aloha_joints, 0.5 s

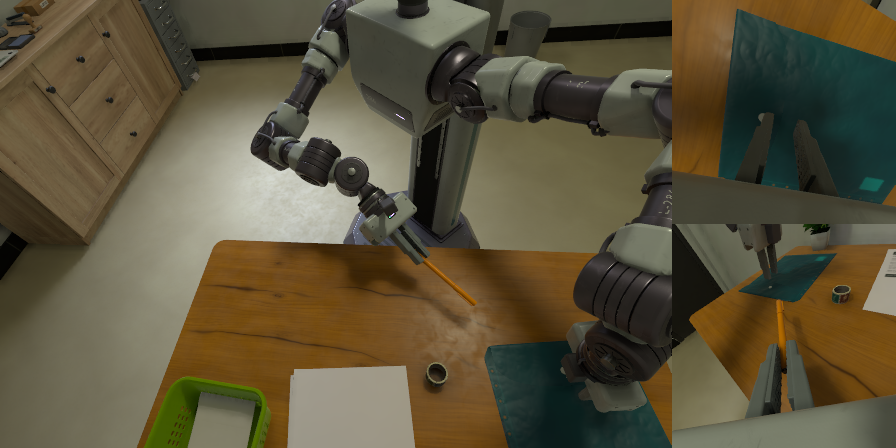R joints 60 -6 -71 103 -47 -25 -106, 331 335 818, -6 90 -44, 100 7 0, 9. L joints -11 115 -18 90 -68 20 55, 294 648 777, -12 9 -99, 60 80 0, 27. Torso joints 522. Camera 640 561 1450, -30 -53 -79, -78 61 -12
[-0.184, 2.011, -0.309, 1.564, -1.190, 0.347, 0.961, 0.26, 1.048, -0.110, -1.239, 1.799, -0.829, -0.428, -1.853, 0.08, 0.522]

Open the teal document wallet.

[-0.235, 1.964, -0.287, 1.376, -1.144, 0.509, 0.819, 0.08, 1.047, -0.109, -1.239, 1.799, -0.828, -0.427, -1.854, 0.00, 0.522]
